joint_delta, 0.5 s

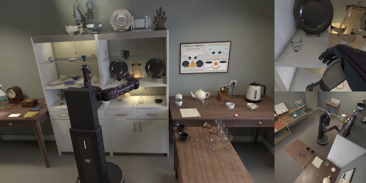R joints 98 49 -74 109 72 -69 87, 550 -89 1160, 14 55 -82, 98 -22 2, 64, tips 13 1 105, 18 77 105, 3 78 105, -11 78 102, -22 76 91. Torso joints 661. Base. Camera -1442 -829 1790, 91 23 -35, 22 -97 -6

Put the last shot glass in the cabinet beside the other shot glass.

R500508503510508496499501t500499500m500501500r500500500l500502499 B500500500
